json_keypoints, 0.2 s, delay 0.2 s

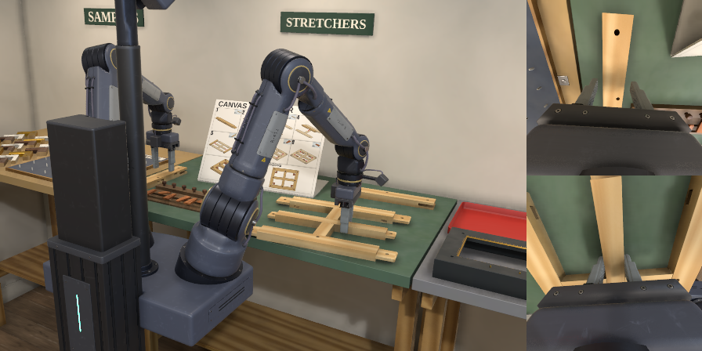R 368 -381 16, -1 0 -100, -99 -13 1, 33. L 458 325 49, 0 0 -100, -3 -100 0, 59. Base. Camera -885 -812 560, 84 46 -30, 49 -87 2
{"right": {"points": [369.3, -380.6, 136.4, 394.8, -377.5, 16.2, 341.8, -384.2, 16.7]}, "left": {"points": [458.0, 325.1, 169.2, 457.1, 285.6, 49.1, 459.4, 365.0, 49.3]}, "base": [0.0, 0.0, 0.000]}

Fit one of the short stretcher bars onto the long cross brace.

{"right": {"points": [369.3, -380.6, 136.8, 389.9, -378.0, 16.6, 346.5, -383.4, 17.0]}, "left": {"points": [459.6, 326.1, 164.8, 459.5, 286.6, 44.7, 459.7, 366.0, 44.9]}, "base": [-0.2, 0.2, 0.000]}
